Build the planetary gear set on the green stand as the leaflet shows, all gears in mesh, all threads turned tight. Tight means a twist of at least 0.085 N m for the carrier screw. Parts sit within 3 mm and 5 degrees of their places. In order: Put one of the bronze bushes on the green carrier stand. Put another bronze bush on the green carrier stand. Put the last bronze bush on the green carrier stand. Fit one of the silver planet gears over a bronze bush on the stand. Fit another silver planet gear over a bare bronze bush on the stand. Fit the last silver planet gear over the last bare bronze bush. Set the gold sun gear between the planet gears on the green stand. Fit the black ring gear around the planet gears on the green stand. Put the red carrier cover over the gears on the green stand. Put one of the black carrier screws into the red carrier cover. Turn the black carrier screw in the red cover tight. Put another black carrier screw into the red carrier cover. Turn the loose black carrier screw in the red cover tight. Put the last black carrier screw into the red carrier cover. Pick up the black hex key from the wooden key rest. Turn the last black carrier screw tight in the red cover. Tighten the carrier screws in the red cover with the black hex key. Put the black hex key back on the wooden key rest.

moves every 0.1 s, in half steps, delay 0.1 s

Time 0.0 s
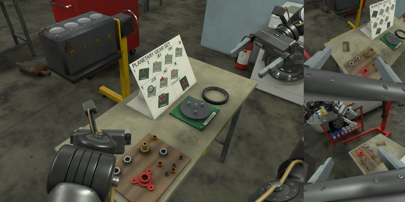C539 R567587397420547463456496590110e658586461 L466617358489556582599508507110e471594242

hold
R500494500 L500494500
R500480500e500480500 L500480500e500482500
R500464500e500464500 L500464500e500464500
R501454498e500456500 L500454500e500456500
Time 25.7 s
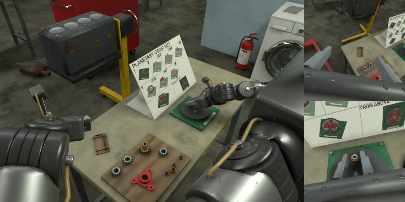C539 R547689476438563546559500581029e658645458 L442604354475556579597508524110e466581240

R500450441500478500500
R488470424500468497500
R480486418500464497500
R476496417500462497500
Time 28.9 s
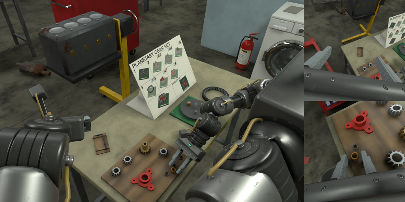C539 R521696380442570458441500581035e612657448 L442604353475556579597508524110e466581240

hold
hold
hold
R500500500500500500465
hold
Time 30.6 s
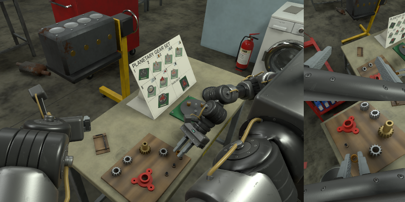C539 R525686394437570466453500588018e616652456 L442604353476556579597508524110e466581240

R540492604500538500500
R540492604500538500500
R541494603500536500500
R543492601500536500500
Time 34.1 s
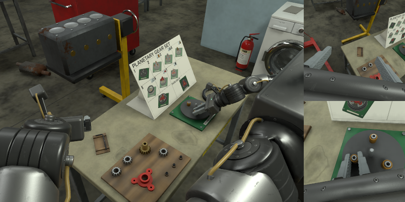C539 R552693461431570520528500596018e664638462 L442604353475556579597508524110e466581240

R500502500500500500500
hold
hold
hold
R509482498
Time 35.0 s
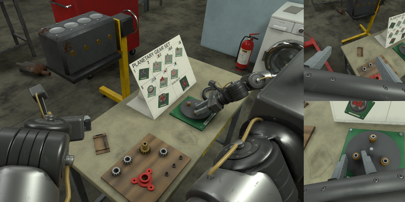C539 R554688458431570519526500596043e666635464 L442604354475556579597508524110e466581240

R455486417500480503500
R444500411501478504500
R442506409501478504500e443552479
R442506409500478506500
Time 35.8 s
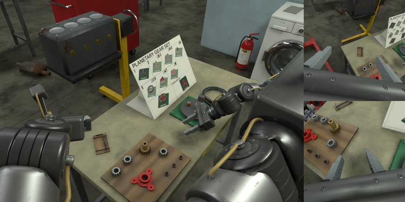C539 R534685423424565498497501600056e645652456 L442604353475556579597508524110e466581240

R453504427500484503500
R463504441500490503500
R474502459
R487502477
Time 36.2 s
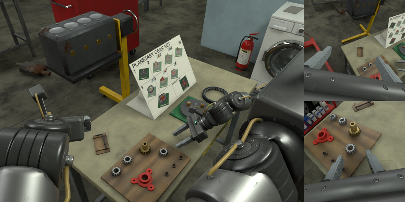C539 R523686407424564489486500599056e633659449 L442604353475556579597508524110e466581240

hold
R500500500
hold
R499502501
R489514499
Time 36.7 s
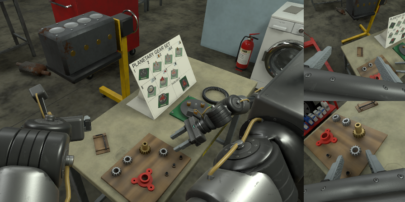C539 R521686404424563489486500599056e630660446 L442604353475556579597508524110e466581240

R475526496
R466534495
R463534495
R466532495
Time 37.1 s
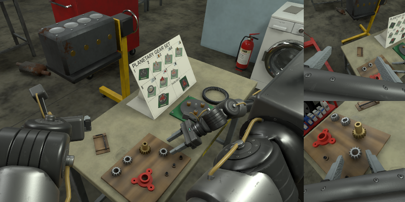C539 R517691403424564489486500599056e628662443 L442604353475556579597508524110e466581240

R472528496
R479520497
R486514499
R494506500
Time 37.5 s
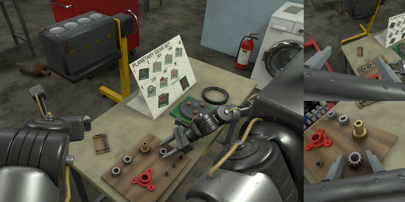C539 R511697402424564489485500599056e623664440 L442604353475556579597508524110e466581240

hold
R500500500
R500500500
R500500500500500500460
R500500500500500500460
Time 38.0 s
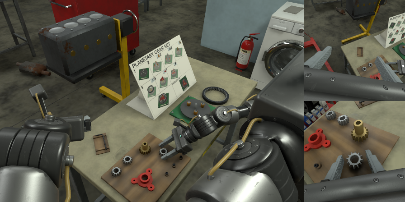C539 R510698402424563489486500599056e623664439 L442604353475556579597508524110e466581240

R500500500500500500460
R500500500500500500461
R500496500
R500482500
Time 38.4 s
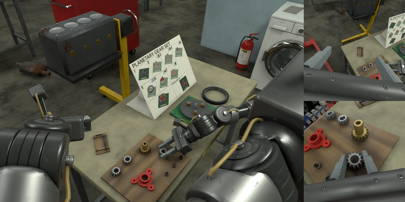C539 R510698402424564489486500599039e623664439 L442604353475556579597508524110e466581240

R503464503
R510452520500504500500
R519448539500508500500
R529458565500518500500
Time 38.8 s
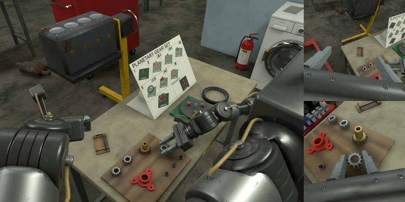C539 R510692404424564490487500599039e622663442 L442604353475556579597508524110e466581240

R539476586500526500500
R544486597500532500500
R546490599500534500500
R544492597500534500500
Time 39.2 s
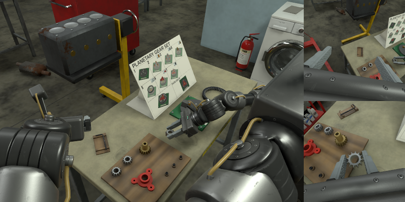C539 R518685421423564503504500600039e631659449 L442604354476556579597508524110e466581240

R546492599500534500500
R547492597500532500500
R547492597500532500500
R547492597501534501500
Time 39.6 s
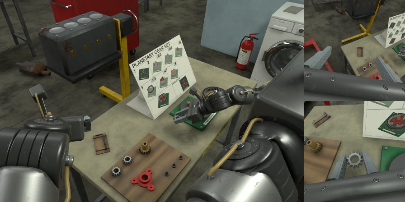C539 R528684442426564522528500596039e643655453 L442604353476556579597508524110e466581240

R547492597501534501500
R549492596501534499500
R546492593501532499500
R540498583500524500500
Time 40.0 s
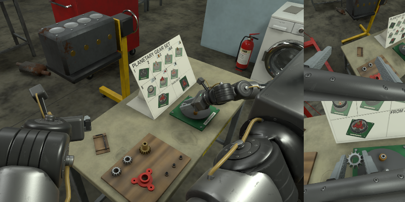C539 R538682463434564539551500586039e651651455 L442604353475556579597508524110e466581240

R533508567500516500500e524486506
R522516542
R510524518
R503516506
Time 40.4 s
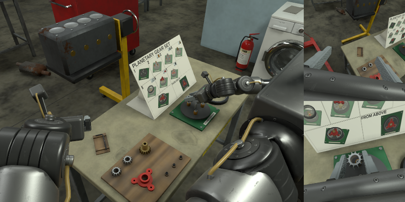C539 R545683477439564548562500579039e656647457 L442604354475556579597508524110e466581240

hold
hold
hold
R500502497
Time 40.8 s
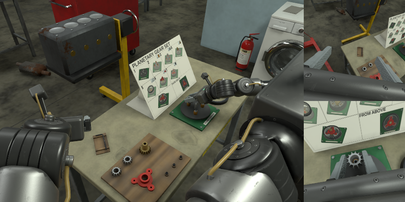C539 R546686478439564548562500579039e656648456 L442604353475556579597508524110e466581240

R499504499
R499504499
R500504500
R500510500
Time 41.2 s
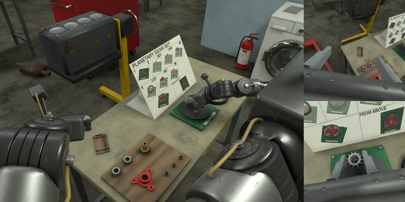C539 R545686478439564548562500579039e656648456 L442604353475556579597508524110e466581240

R500514500
R500516500
R501516499
R501516499
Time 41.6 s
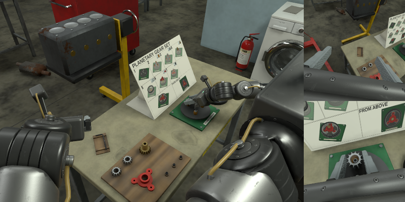C539 R545690478439564548562500579039e656649455 L442604354475556579597508524110e466581240

R500516500
R500514500
R500508500
R500504500
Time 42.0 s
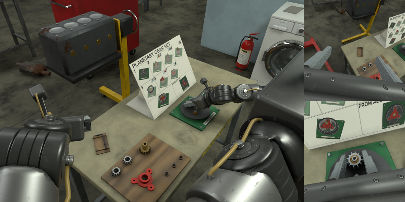C539 R545693478439564548562500579039e656650453 L442604353475556579597508524110e466581240

hold
hold
R500502500500500500510
hold
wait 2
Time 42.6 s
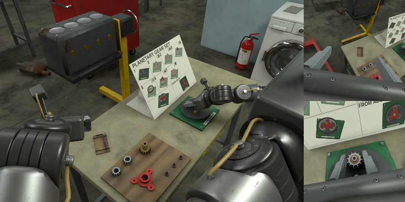C539 R545693478439563548562500579039e656650453 L442604353475556579597508524110e466581240

hold
hold
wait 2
R506482495
R511460488500500500507
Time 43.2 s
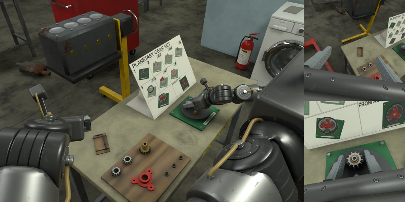C539 R545693478439564548562500579049e656651453 L442604353475556579597508524110e466581240

R510442475
R499434460500496500500
R471450438499484499500
R443472422499474499500
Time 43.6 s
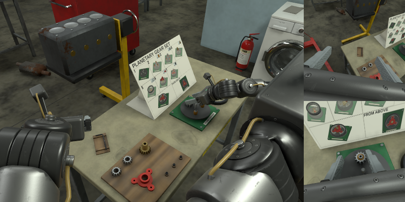C539 R546681471438564546560500580056e657648456 L442604353475556579597508524110e466581240

R427490413500468500500
R421498409500464500500
R424502410500464500500
R425500411500464500500
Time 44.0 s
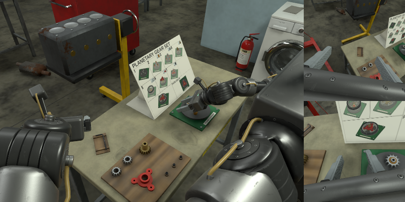C539 R530678452429564530539500592056e645651456 L442604353475556579597508524110e466581240

R424500410499464499500
R424500410497464500500
R425504411499464501500
R427508413500464500500
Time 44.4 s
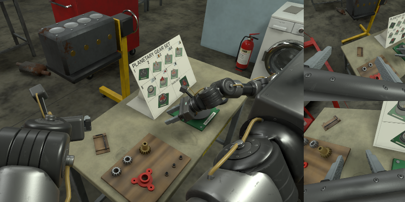C539 R514679433424564510513500599056e628654455 L442604353475556579597508524110e466581240

R428510411500464500500
R428510411500464500500e416502476
R430512413500464500500e418500472
R428514411499464499500e414494470
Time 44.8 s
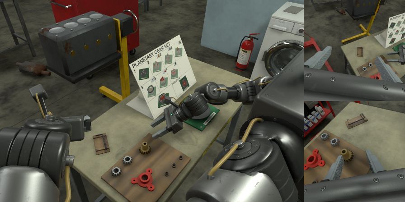C539 R498681414424564490486500599056e610655451 L442604353475556579597508524110e466581240

R431514414499464499500e415488469
R432514413500466500500
R436512420500472500500
R440510427500480500500
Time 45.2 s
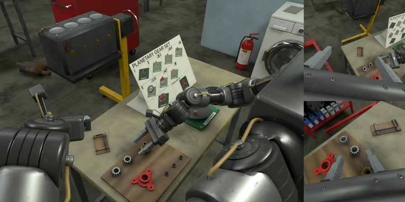C539 R483684394429564471462500592056e591653443 L442604354475556579597508524110e466581240

R452508444500490500500
R465508459
R481504479
R495500494
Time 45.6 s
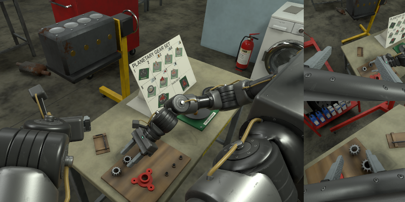C539 R473686383432565466455500589056e579650435 L442604353475556579597508524110e466581240

hold
hold
hold
hold
